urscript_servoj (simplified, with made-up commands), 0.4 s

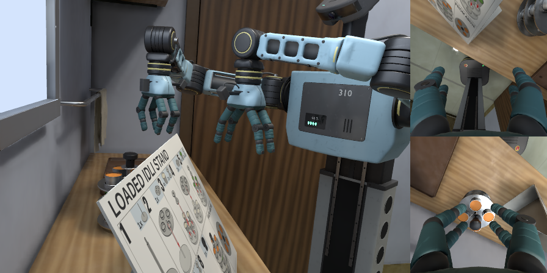R joints 96 53 -77 92 -86 108 127, 498 -279 252, 0 0 -100, -5 100 0, 40, tips 18 -28 131, 19 28 131, -19 28 131, -19 -29 131. L joints 105 6 -86 87 -76 97 -8, 408 -58 246, 0 0 -100, 0 -100 0, 112, tips 19 66 131, 19 -66 131, -19 -66 131, -19 66 131. Torso joints 666. Base. Camera 1002 455 386, -67 -72 -17, -74 67 7
right: servoj([1.6739, 0.9320, -1.3412, 1.6019, -1.4962, 1.8810, 2.2120])
right: rq_move(163)
right: set_thumb([0.018, -0.028, 0.131])
right: set_index([0.019, 0.028, 0.131])
right: set_middle([-0.019, 0.028, 0.131])
right: set_ring([-0.019, -0.029, 0.131])
left: servoj([1.8248, 0.1077, -1.4939, 1.5161, -1.3235, 1.6864, -0.1383])
left: rq_move(0)
left: set_thumb([0.019, 0.066, 0.131])
left: set_index([0.019, -0.066, 0.131])
left: set_middle([-0.019, -0.066, 0.131])
left: set_ring([-0.019, 0.066, 0.131])
set_torso([0.666])
set_base([0.000, 0.000, 0.0000])

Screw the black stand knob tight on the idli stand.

halt
